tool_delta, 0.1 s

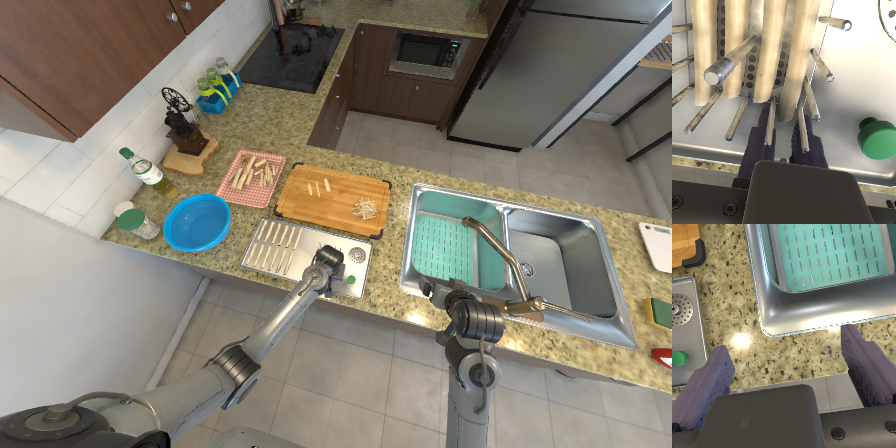R 292 653 137, 13 87 48, 97 0 -26, 94. L -18 878 223, 0 100 0, 97 0 -25, 18. Base. Head 15 63. Camera 1814, 0 89 45, 100 0 0

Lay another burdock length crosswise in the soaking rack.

R500500500 L492492467500500500510 B500500500
